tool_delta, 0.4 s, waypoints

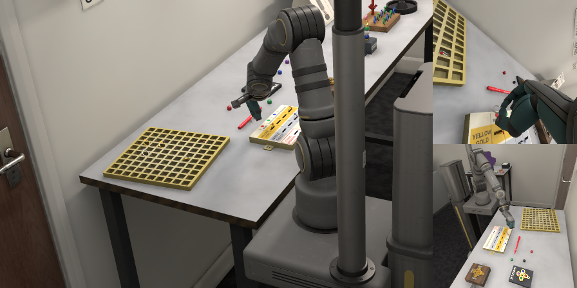R 7 938 1748, 12 99 9, -27 -5 96, 0, tips 14 31 90, 16 43 92, 6 37 59. Base. Camera 1844, -5 50 86, 99 11 0

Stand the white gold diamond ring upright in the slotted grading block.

R430522511490484463501t501501499i500498499m500500500 B500500500
